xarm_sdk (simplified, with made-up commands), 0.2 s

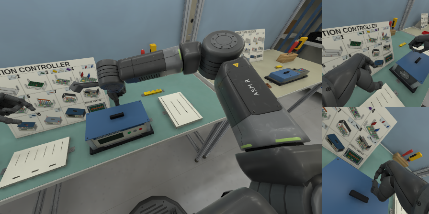R 541 -3 134, 2 -2 -100, 100 1 2, 0, tips 17 36 106, 19 55 108, 7 44 66, -10 42 59, -22 40 54. L 545 315 174, -22 -61 -77, -94 34 0, 30, tips 15 -15 124, 15 -78 126, 6 -44 74, -10 -40 66, -22 -38 59. Base. Camera 100 -30 502, 65 -29 -70, -38 -92 3
right.set_servo_cartesian([541.2, -2.6, 133.9, 178.8, 1.1, 90.4])
right.set_gripper_position(0)
right.move_thumb(17.4, 35.8, 105.8)
right.move_index(19.4, 54.6, 107.8)
right.move_middle(6.6, 44.0, 66.1)
right.move_ring(-9.8, 41.6, 59.2)
right.move_little(-21.6, 40.5, 53.7)
left.set_servo_cartesian([545.4, 314.6, 174.3, 179.7, -40.0, -109.4])
left.set_gripper_position(270)
left.move_thumb(14.7, -15.5, 124.2)
left.move_index(14.6, -78.2, 125.7)
left.move_middle(5.8, -43.6, 73.8)
left.move_ring(-9.8, -40.3, 66.0)
left.move_little(-21.5, -38.5, 59.1)
base.move(0.0, 0.0, 0.0)

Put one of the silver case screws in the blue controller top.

right.set_servo_cartesian([502.2, 40.9, 143.7, 179.5, 1.4, 90.5])
right.set_gripper_position(3)
right.move_thumb(18.3, 38.0, 104.8)
right.move_index(19.7, 52.1, 106.5)
right.move_middle(6.6, 44.0, 66.0)
right.move_ring(-9.8, 41.0, 59.8)
right.move_little(-21.3, 40.5, 54.4)
left.set_servo_cartesian([545.5, 314.5, 174.5, 179.8, -40.0, -109.4])
left.set_gripper_position(269)
left.move_thumb(14.7, -14.9, 124.2)
left.move_index(14.5, -78.0, 125.7)
left.move_middle(5.8, -44.1, 73.2)
left.move_ring(-9.8, -40.4, 65.9)
left.move_little(-20.9, -38.8, 58.9)
